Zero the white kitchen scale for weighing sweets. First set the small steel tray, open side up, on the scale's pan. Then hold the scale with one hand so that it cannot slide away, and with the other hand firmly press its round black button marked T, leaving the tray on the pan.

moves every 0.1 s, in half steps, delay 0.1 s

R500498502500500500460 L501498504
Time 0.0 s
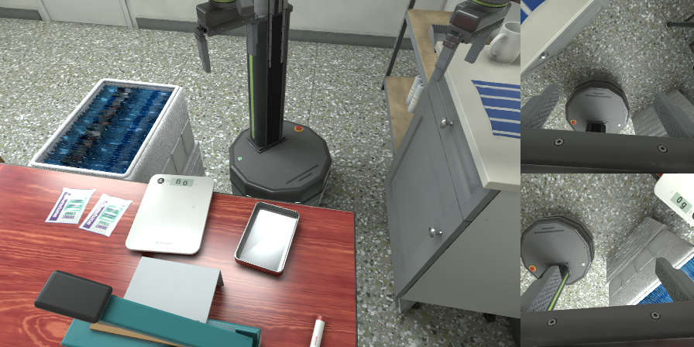C550 R481600416500600500419500442110e410540434 L601598403500600500419500442110e589569470

R507506489500496500460
R518516467500490500460
R529528445498482500500
R536538428498478500500
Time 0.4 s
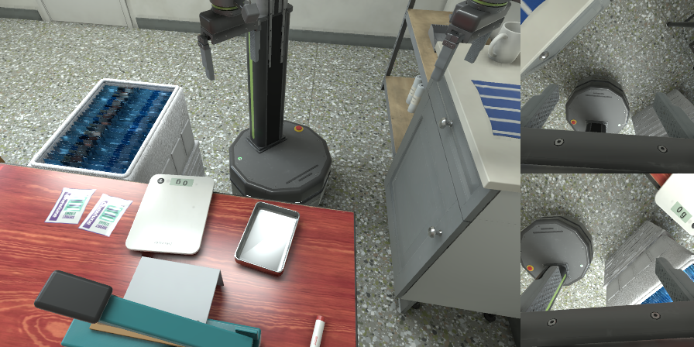C550 R483603410500600500422501437109e413551435 L601597403500600500419500442110e589569470

R541542421498476500460
R545542419498474500460
R545544419498472502467
R543544419498472502500
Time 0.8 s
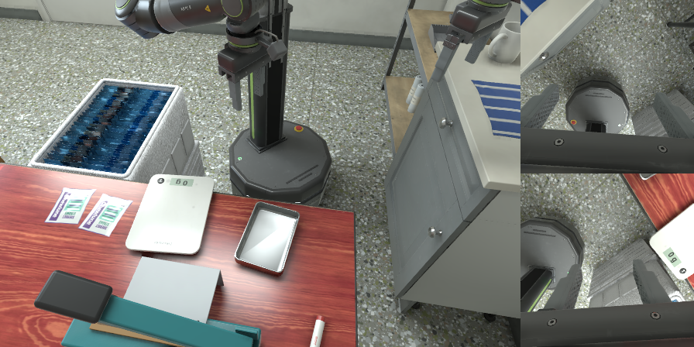C550 R493613392501600501435501424051e432578433 L601598403500600500419500442110e589569470

R543544417498474500500
R543544415498474500500
R541542415496474501500
R541542417496474501500
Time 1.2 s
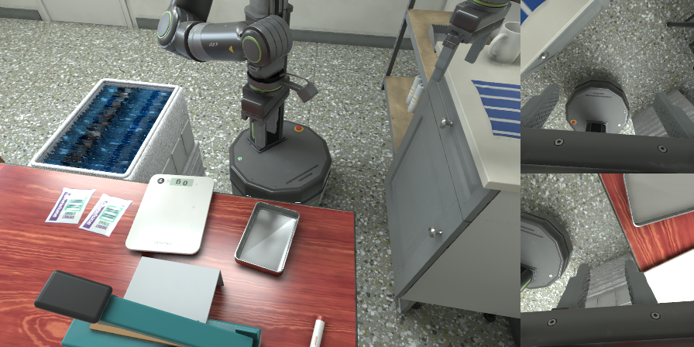C550 R502623374500600502453501412040e454588427 L601597403500600500419500442110e589569470

R536536426496476501500
R528528441496482501500
R515516464498488500500
hold
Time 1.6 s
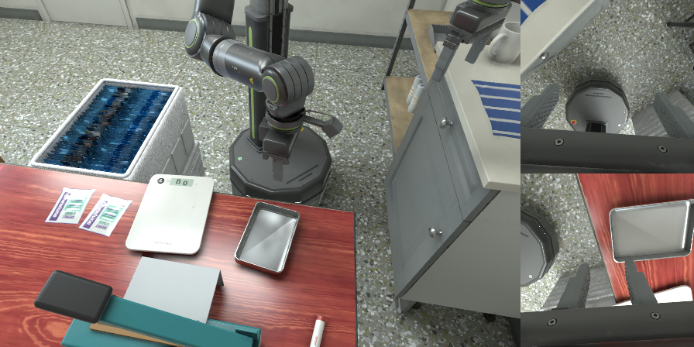C550 R510631359500600501467501406040e469588420 L601598403500600500419500442110e589569470

hold
R498496502
hold
hold
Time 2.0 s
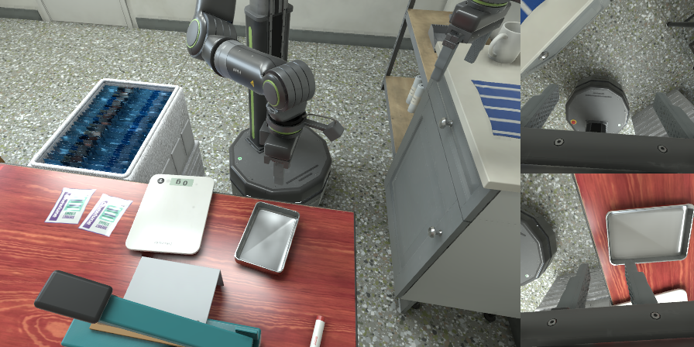C550 R510631358500600501468500405040e471588419 L601597403500600500419500442110e588569470

hold
R501496504
hold
hold
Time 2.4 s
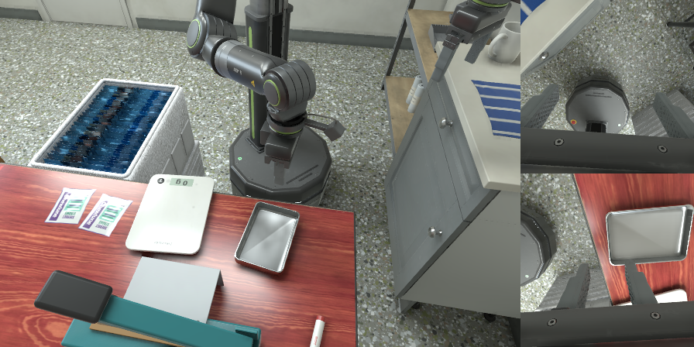C550 R510631358500600500468500405040e471588419 L601598403500600500419500442110e589569470

hold
R500502502 L501504504
R500516502e506516497 L501518504e504514497
R501532504e504536497 L501534504e504530497
R501544504e504544499 L500546502e504540497
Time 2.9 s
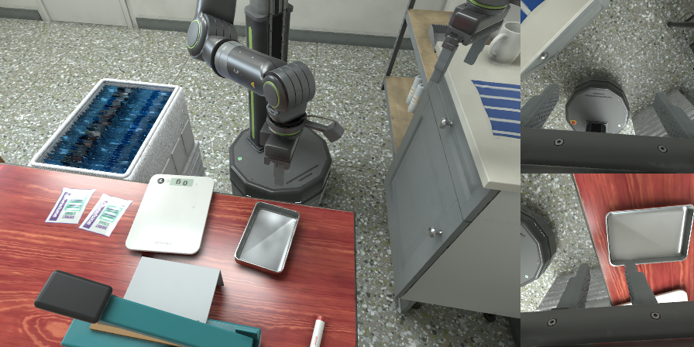C550 R510633358500600500468500405040e471589419 L601599403500600500419500442110e588571470

R500550502e506544499 L500550502e502540500
R500546502e506542499 L501544504e502538500
R501540504e506540497 L499538504e504536497
R501534504e504538497 L499534504e503534495
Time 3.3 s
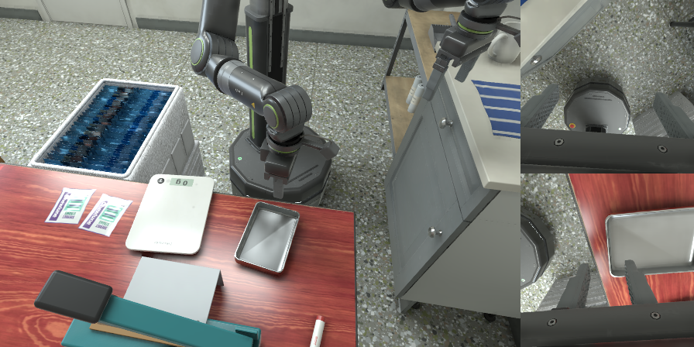C550 R510644358500600500468500405040e471599420 L601611403500600500419500442110e588581471

R501524504e503536493 L501526504e505530495
R500510502e503520493 Le507516495
L501500504
hold
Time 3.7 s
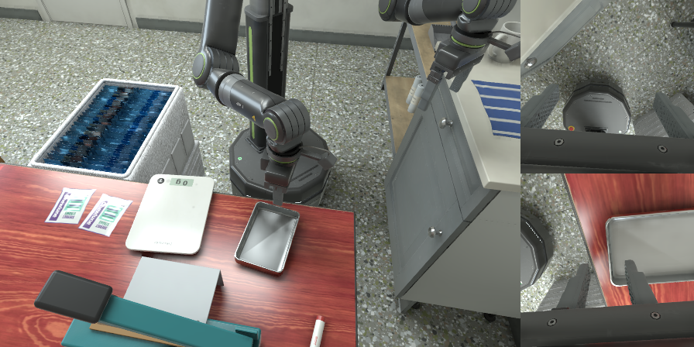C550 R510650358500600500468500405040e471607419 L601616403500600500419500442110e589588470

hold
hold
R500518502
R498538502
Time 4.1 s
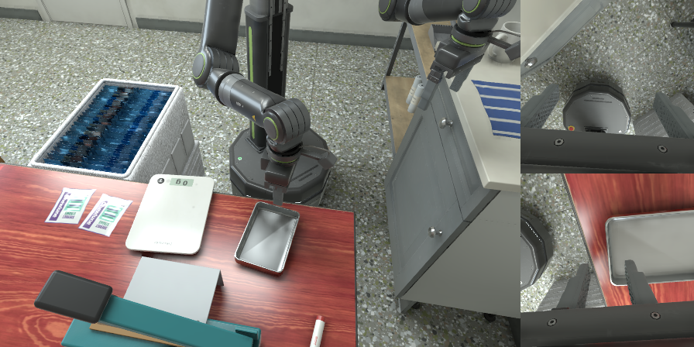C550 R510650358500600500468500405040e471607419 L601616403500600500419500442110e589588470

R498550502498500498500
R500552502
R498546502
R500534502
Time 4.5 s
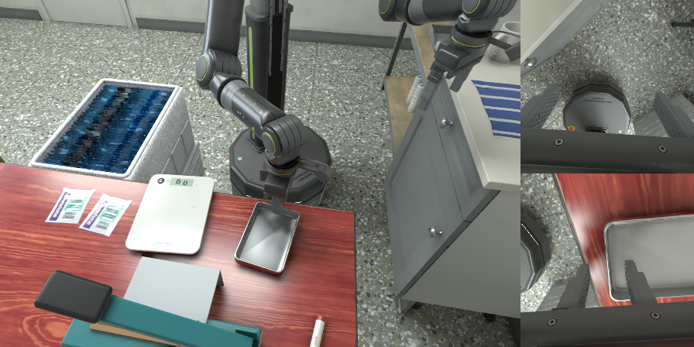C550 R510660358501600500468500405040e473609422 L601616403500600500419500442110e589588470

R501518504
hold
hold
R500496502500500500460
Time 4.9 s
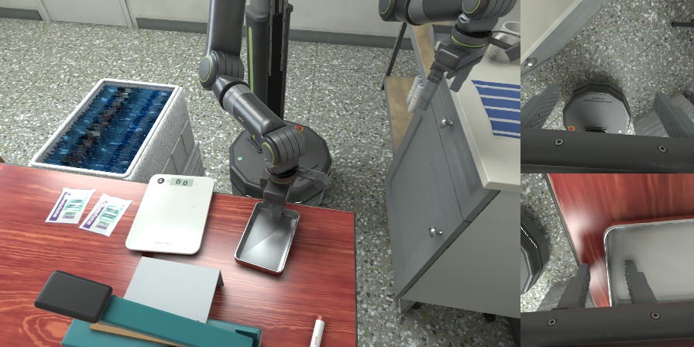C550 R510665358501600500468500405040e474610423 L601616403500600500419500442110e589588470

hold
hold
hold
hold
hold
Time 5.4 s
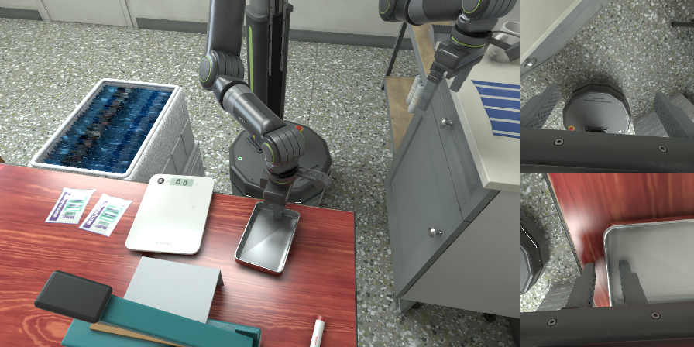C550 R510665358501600500468500405020e474610423 L601616403500600500419500442110e589588470

hold
hold
R500494502
R500480502
R500462502
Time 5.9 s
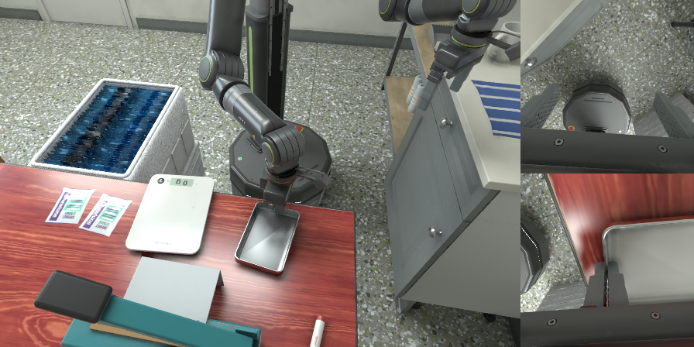C550 R510665358500600500468500405002e474610423 L601616403500600500419500442110e589588470

R500456502
R501460504
R501474504
hold
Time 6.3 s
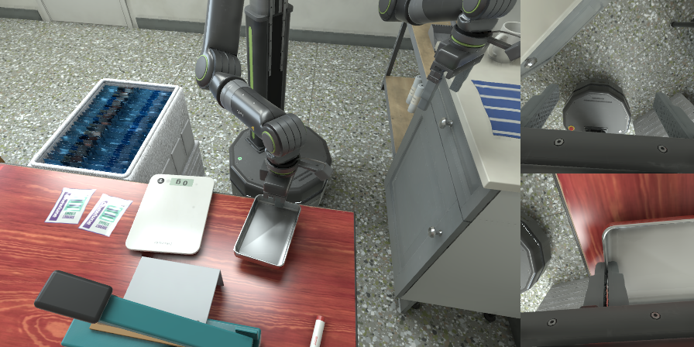C550 R510657358501600500468500405002e472608421 L601616403500600500419500442110e589588470

hold
hold
R473496508498496500500
R443496514498494500500
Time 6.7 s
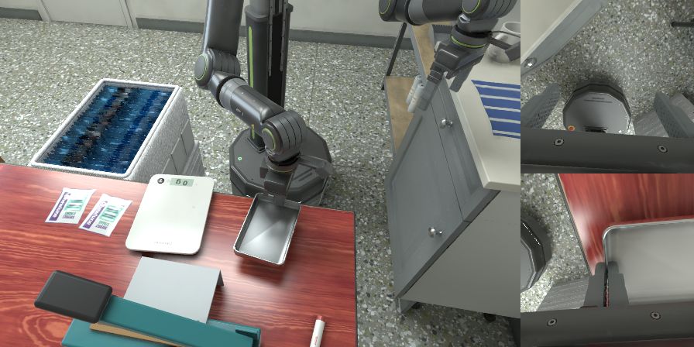C550 R509656358501600500469500405002e472608421 L601616403500600500419500442110e589588470

R418496520500492500500
R404494522500490500500
R398494522500488500500
R396496525500488500500
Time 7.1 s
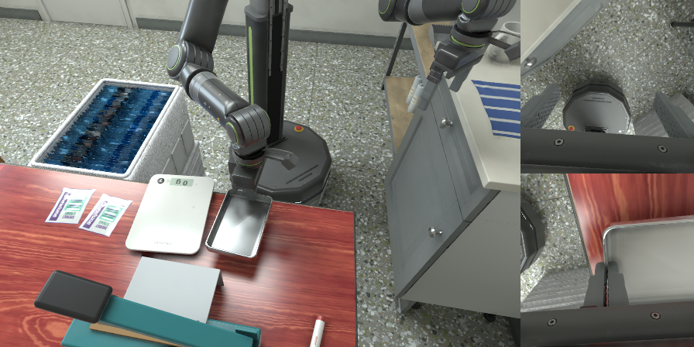C550 R490656362501600500476500403002e455606425 L601616403500600500419500442110e588588470

R396496525500490500500
R396494525498490500500
R396494525498488502500
R398496522500488502500
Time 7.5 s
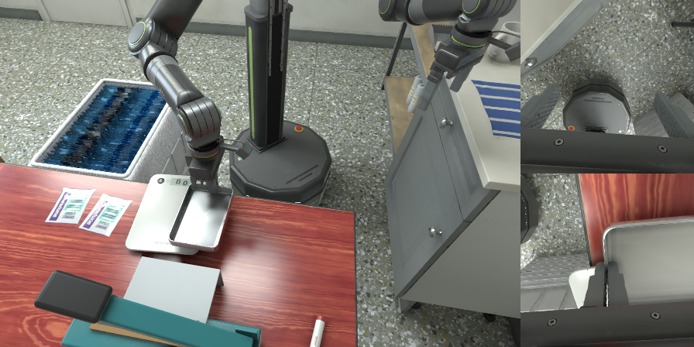C550 R467655367501600499484500401002e434597431 L601616403500600500419500442110e589588470

R404502522500490500500
R418510520500492500500
R451522513
R485530506498498500520
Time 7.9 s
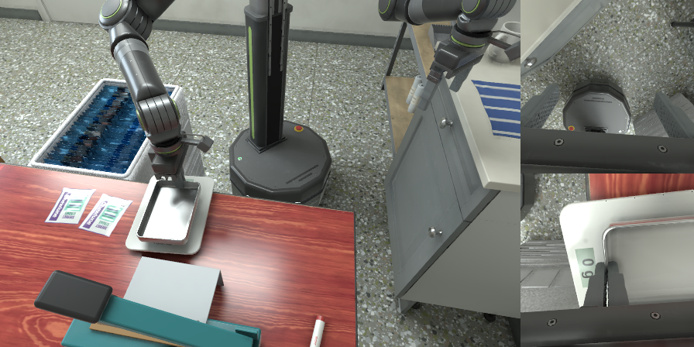C550 R447657371500600500491500400002e420585437 L601616403500600500419500442110e589588470

R502520502
hold
hold
hold
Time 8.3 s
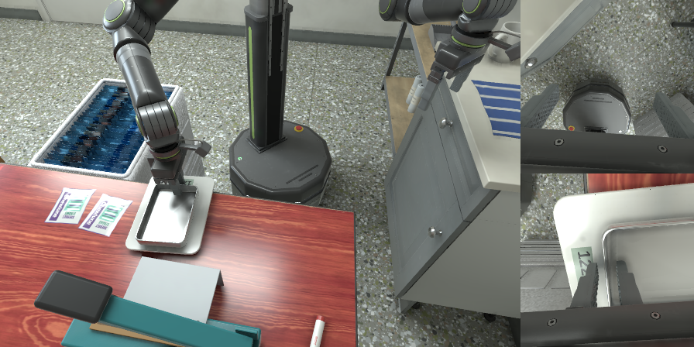C550 R447661371501600500492500400022e421588438 L601616403500600500419500442110e589588470

hold
R501494504
R501470504
R496446501500500502507
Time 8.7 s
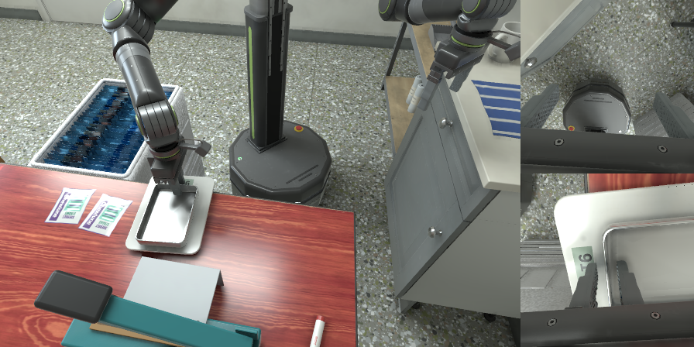C550 R447660371501600500492500400022e421587438 L601616403500600500419500442110e589588470

R472446490496498515500
R447462481492498527500
R434480475491496534500
R429494472491496536500
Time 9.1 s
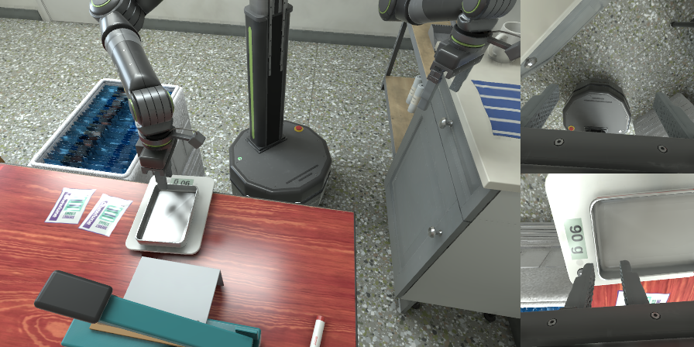C550 R439651368486599495494495400029e417580436 L601616403500600500419500442110e589588470

R432498473489496536500
R434500475489496538500
R438510478489496538500
R451522483489496536500
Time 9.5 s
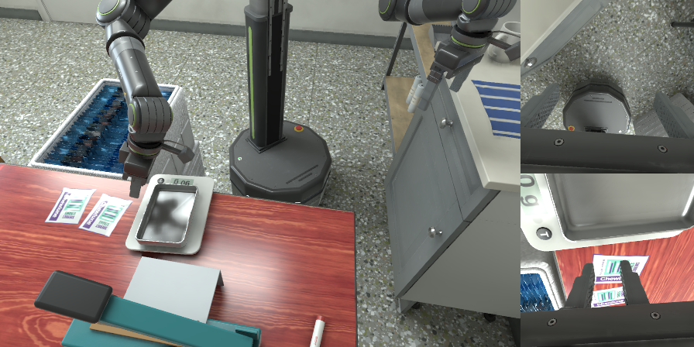C550 R424651361460591488499486401029e420583435 L601616403500600500419500442110e589588470

R468530490492496529500
R484532498493498521500
R494518501496498513500
R500504502
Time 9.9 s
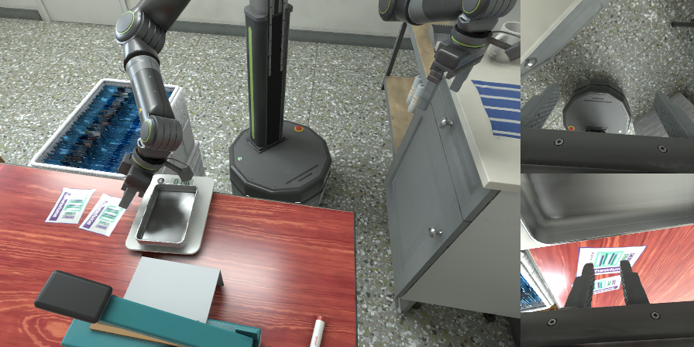C550 R418658359444581482505481402029e426593437 L601616403500600500419500442110e589588470

hold
hold
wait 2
R507518505
R515536504
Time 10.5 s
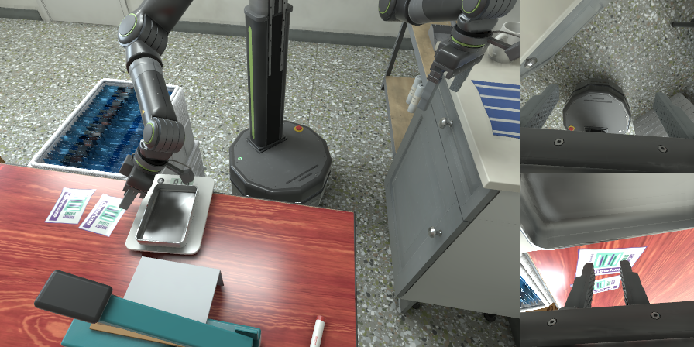C550 R418658359443580482505481402029e427595437 L601616403500600500419500442110e589588470

R528528500
R542508496
R554500494
R569500490
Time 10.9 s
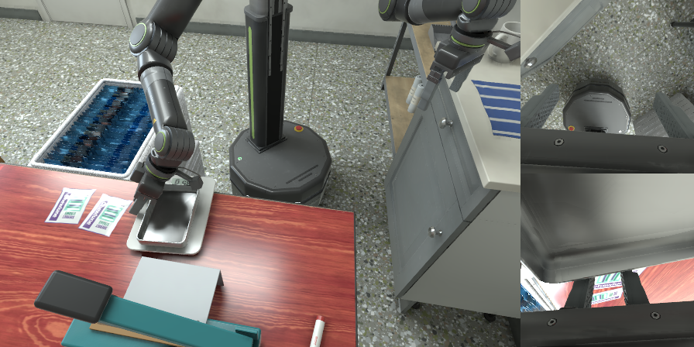C550 R423663359442580482505482402029e433600436 L601616403500600500419500442110e589588470

R581500487
R591500483
R593500483
R593500483
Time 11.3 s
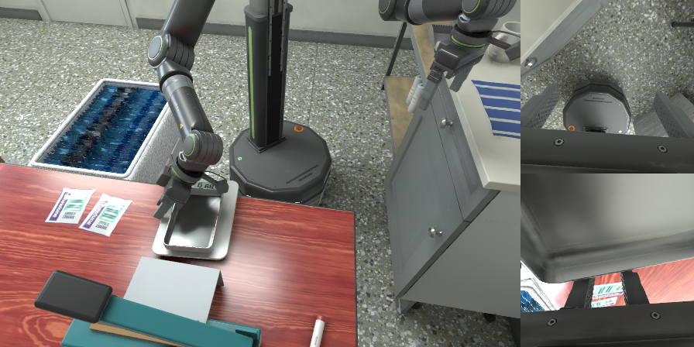C550 R439663355442580482505481402029e444606433 L601616403500600500419500442110e589588470

R593500485
R593500485
R593500485
R593500483
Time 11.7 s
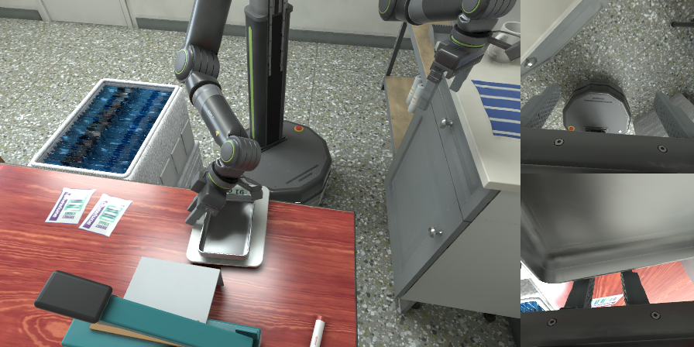C550 R459663351442579482505481402029e460610428 L601616403500600500419500442110e589588470

R594500483
R595500485
R595500485
R593500485 L498498500498500502460
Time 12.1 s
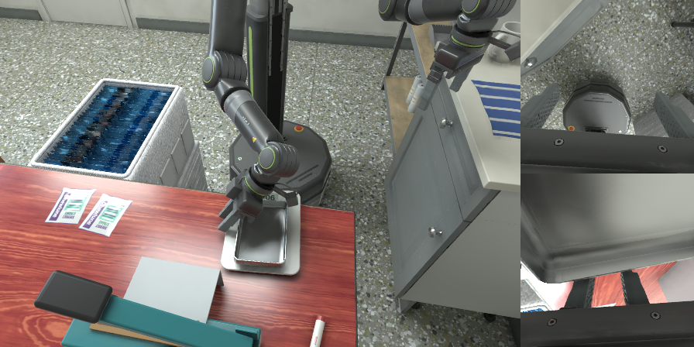C550 R478663347442579482505482402029e478611423 L601616403500600500419500442110e589588470

R593500485 L484492490493500509460
R587500486 L471484480488500516460
R575500489 L459478469485500520500
R560498494 L450472463481500525500
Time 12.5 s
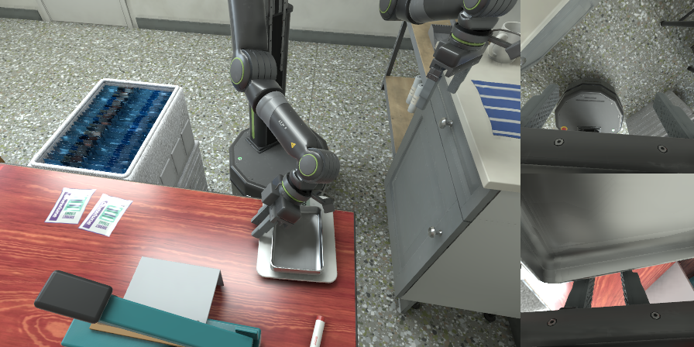C550 R497663343442579482505481402029e495606417 L598615400494600496419492442110e589587470

R526488496499496494500 L446470459480500529460
R494476501496492488500 L444470459478500529460
R484468502495486482500 L444466459478500529460
R492462503495478478500 L442464460478500529460
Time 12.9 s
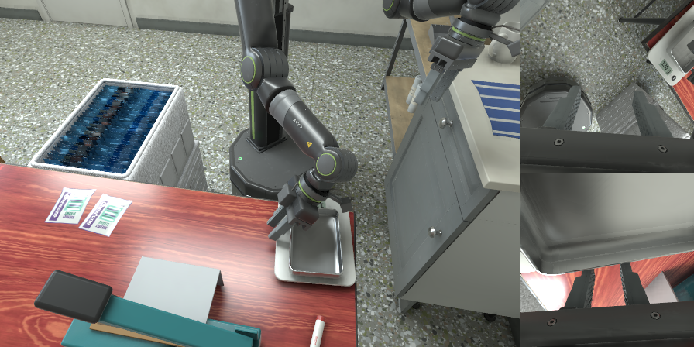C550 R503661341446581479507480402029e498605417 L587609391474595481423468445053e589585468

R500462502494476475500 L444466459478500529462
R509468507494476475471 L446468459478500529500
R516476516494476475500 L448468459478500529500
R520484525494476475500 L448466461478500529500
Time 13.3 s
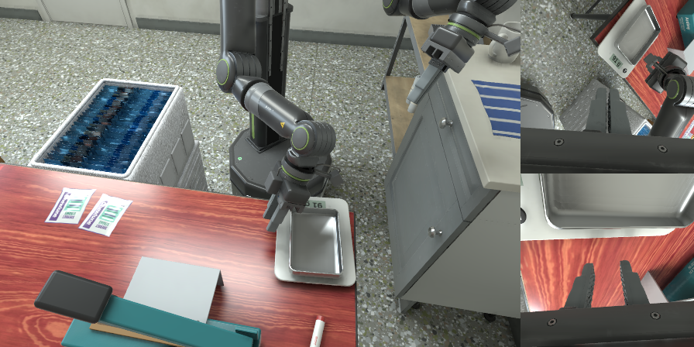C550 R503654342466588468520474406029e483610422 L574602381454582467433443452000e589583467

R525492533492476475500 L446464461478500529500
R529496536492476475500 L446464461478500529500
R532498538494476475500 L448464461478500531500
R532498540494476475500 L448464461478500529500
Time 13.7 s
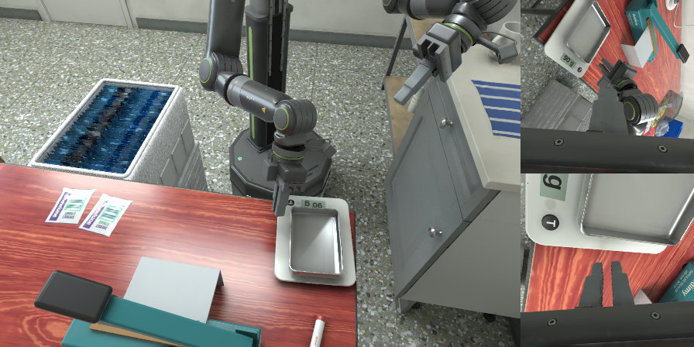C550 R509652348490591459531464412002e471615429 L561594371437563455448423463000e588581466

R530498540494476475500 L451464465480500527500
R528496539495478477500 L453466468480500527500
R523496533495482480500 L462470473483498523500
R518496526496486486500 L469478480486498518500
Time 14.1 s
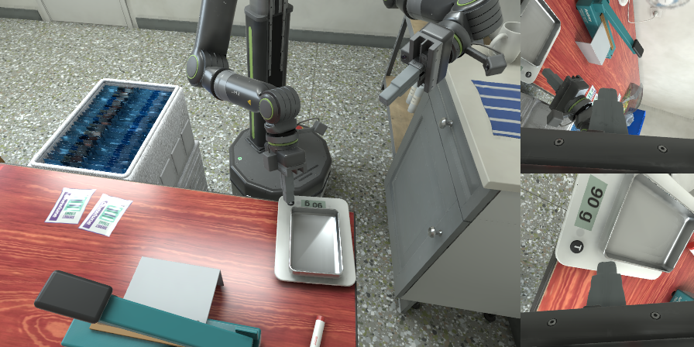C550 R515652356515588456539454420000e462617437 L550587362425540447467409476000e586577464

R510498515499492492500 L482486490491500511500
hold
R500498502
hold
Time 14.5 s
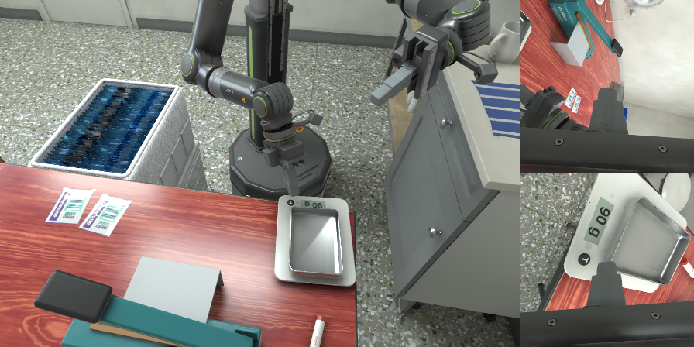C550 R518651360524586456540450424000e459617440 L546584358422530445476405482000e585574462

hold
hold
L499496508
R498498502 L500494512
hold
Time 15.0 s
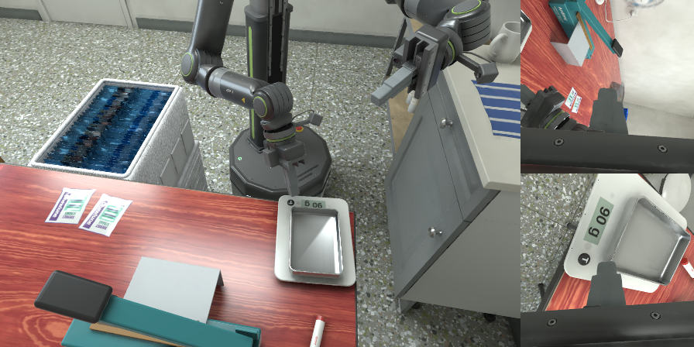C550 R518651360524587456540450423000e459617440 L546584358422531445475405482000e585574462

L499496508
hold
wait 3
L501502506
L501504506
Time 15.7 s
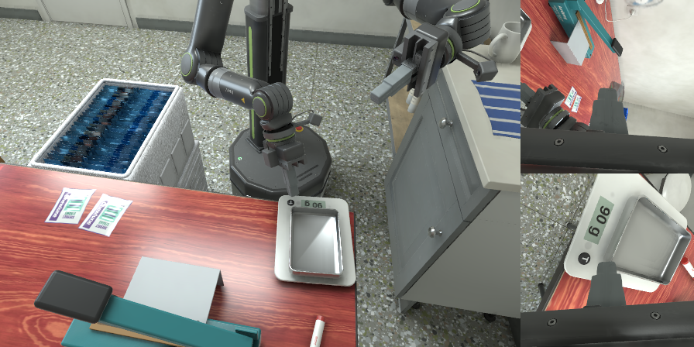C550 R517651360524587456540450423000e459617440 L546584359422531445475405482000e585575463

Re501508494 L499508506e502504498
Re499512490 L499512506e502510498
R500496502e498514488 L501514506e501512496
Re498512488 L501514506e503510495
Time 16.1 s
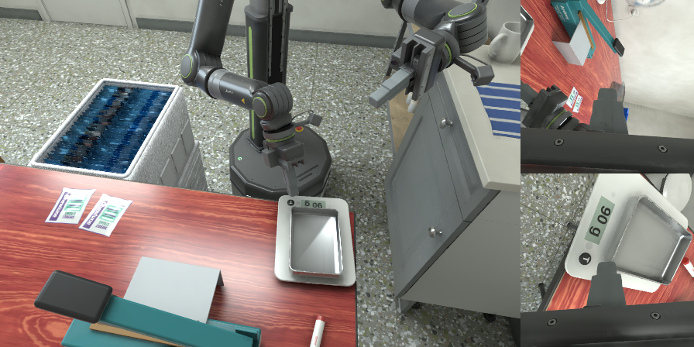C550 R517652360524587456540450423000e458619439 L546586359422531445475405482000e585578463

Re498514488 L501518506e501514496
Re498516486 L499522506e501518496
Re498518484 L499524506e501520496
Re497520482 L501526506e501522496
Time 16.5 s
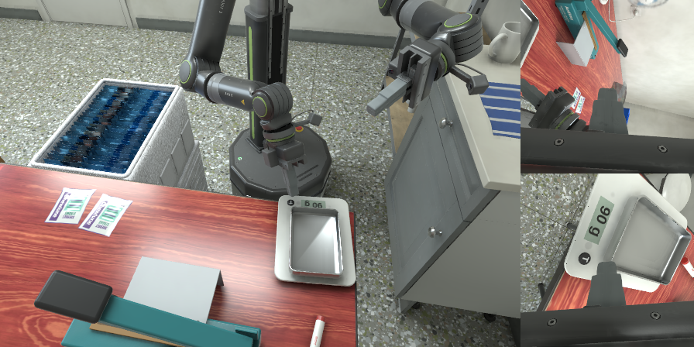C550 R517651360524587456540450423000e457622437 L546591359422531445475405482000e585582463

Re497522482 L501530506e503524495
R500496502e495522480 L501532506e501528496
Re495522478 L501534506e501530496
Re497524478 L499536504e501530496
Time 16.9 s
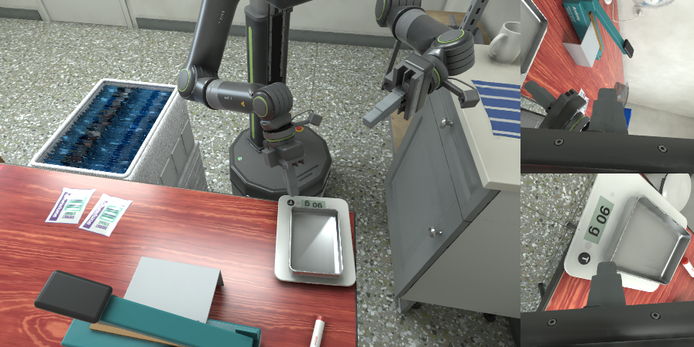C550 R517651360524587456540450423000e456627434 L546598359422531445475405482000e585590463

Re497524476 L499536504e501532496
Re497524476 L501538506e501534496
Re497522476 L501540506e502534498
Re497522476 L501540506e502534498
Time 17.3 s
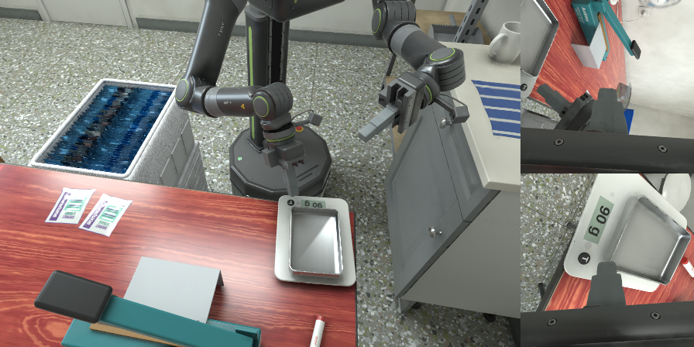C550 R517651360524587456540450423000e454632429 L546607359422531445475405482000e585599463

Re497520476 L501542506e502534498
Re499520478 L499542506e502534498
Re499518478 L499542504e502532498
Re499520478 L501540504e501532496
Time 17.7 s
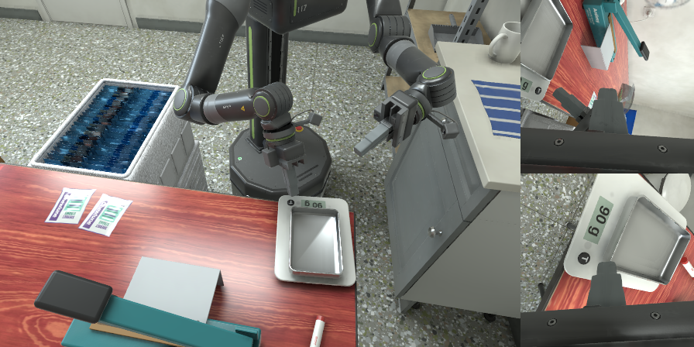C550 R517651359524587456540450423000e453636424 L546617359422530445475405482000e585608463

Re499518476 L501540506e502534498
Re501518478 L501538506e502534498
Re501518478 L499536506e501532496
Re501518478 L499536504e501532496
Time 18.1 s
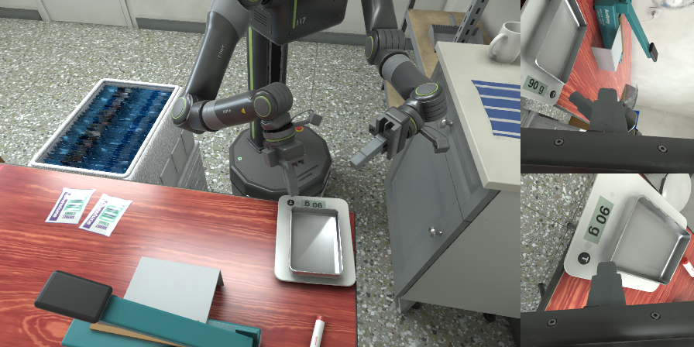C550 R518651359524587456540450423000e452640419 L546627359422531445475405482000e585617463

Re501518478 L501538504e501534496
Re503518477 L501538506e502534498
Re503516479 L501538506e502534498
Re503516481 L501536506e501532496
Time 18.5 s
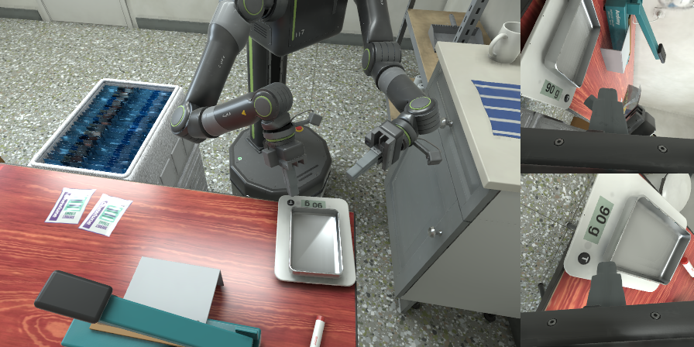C550 R517651359524587456540450423000e452644414 L546636359422531445475405482000e585626463

R500498502e503516481 L501532504e501530496
Re503516481 L501530504e501530496
Re505516481 L499528504e501532496
Re506514485 L499526506e502528498
